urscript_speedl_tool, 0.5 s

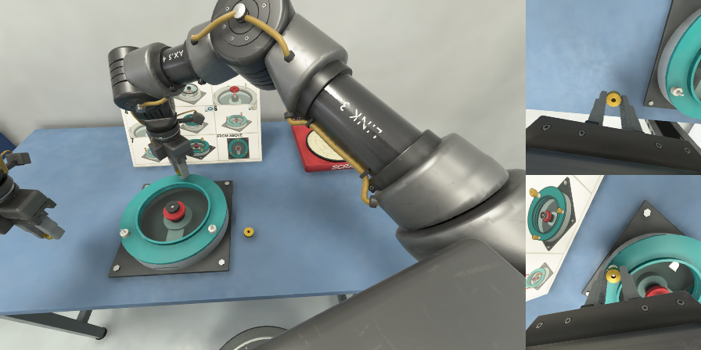R -225 445 418, 0 100 0, 77 0 -64, 24. L -446 424 220, 0 100 0, 100 0 -6, 24. Base. Camera 528, 0 74 67, 100 0 0

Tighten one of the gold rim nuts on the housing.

speedl(in_tool([-0.001, -0.001, 0.000, 0.00, 0.00, 0.80]), a=5) # right
rq_move(254) # right
speedl(in_tool([0.000, 0.000, 0.000, 0.00, 0.00, 0.00]), a=5) # left
rq_move(255) # left
set_base([0.000, 0.000, 0.000])
